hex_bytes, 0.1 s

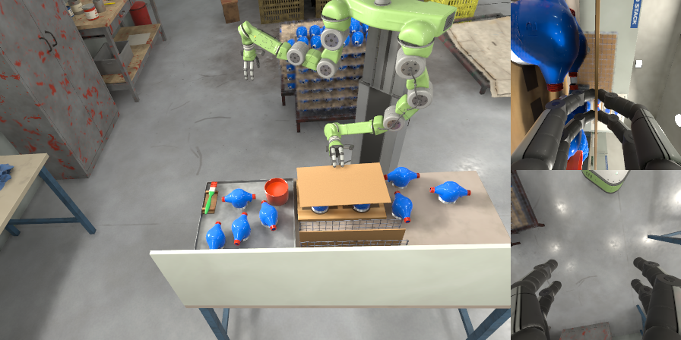R -153 1111 1829, 0 100 0, -26 0 -96, 111, tips 19 -64 146, 18 64 147, -18 64 147, -18 -64 147. L 244 1258 1158, -5 2 -100, 0 -100 -2, 0, tips 18 7 146, 18 -6 146, -18 -6 146, -18 7 145. Base. Camera 1396, -9 73 68, 99 12 0

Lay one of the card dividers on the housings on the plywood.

8008008008008008001C28008008008008008008008008008008008008027F97FC800800800FFF800800800800800800800800800800800800800800800
